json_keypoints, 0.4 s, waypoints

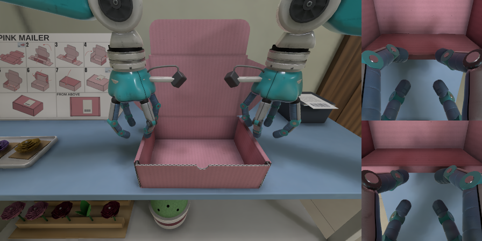R 444 -182 98, -1 0 -100, 70 -71 0, 44, tips 0 -29 123, 28 0 123, 0 29 123, -28 0 123. L 442 91 99, 1 1 -100, -71 -71 -1, 45, tips 0 30 123, 30 0 123, 0 -29 123, -30 0 123. Base. Head 0 32. Camera 166 0 288, 85 0 -53, 0 -100 0
{"right": {"points": [444.7, -181.8, 217.6, 421.6, -159.4, 97.7, 466.6, -205.2, 97.6], "thumb": [0.0, -28.9, 123.1], "index": [28.5, 0.0, 123.0], "middle": [0.0, 28.7, 123.3], "ring": [-28.3, 0.0, 123.4]}, "left": {"points": [441.2, 90.0, 219.0, 418.7, 68.0, 98.7, 465.0, 114.2, 99.4], "thumb": [0.0, 29.5, 122.7], "index": [29.5, 0.0, 123.3], "middle": [0.0, -29.3, 123.1], "ring": [-29.6, 0.0, 123.0]}, "base": [0.0, 0.0, 0.000], "head": [-0.001, 0.557]}

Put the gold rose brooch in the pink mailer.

{"right": {"points": [438.9, -205.5, 226.6, 416.4, -179.7, 107.1, 462.1, -226.2, 106.2], "thumb": [0.0, -29.2, 123.5], "index": [28.8, 0.0, 123.6], "middle": [0.0, 29.4, 123.6], "ring": [-28.7, 0.0, 123.6]}, "left": {"points": [440.3, 123.2, 229.8, 412.9, 98.4, 109.0, 468.8, 154.3, 110.7], "thumb": [0.0, 38.6, 122.7], "index": [38.6, 0.0, 123.3], "middle": [0.0, -38.8, 123.1], "ring": [-38.6, 0.0, 123.0]}, "base": [0.0, 0.0, 0.001]}
